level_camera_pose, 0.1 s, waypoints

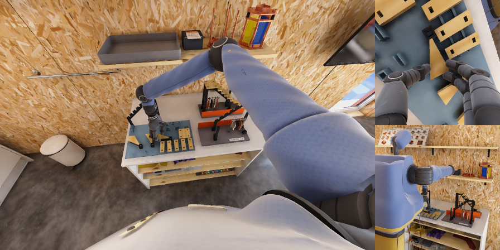R -203 802 531, 7 99 -12, -44 -7 -90, 30, tips 0 -27 176, 15 28 178, -15 24 177. Head -9 52. Camera 842, 0 79 62, 100 0 0
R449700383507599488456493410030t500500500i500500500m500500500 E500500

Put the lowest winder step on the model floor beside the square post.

R449700383507599489457493410015t500518494i500483495m500489497 E505498
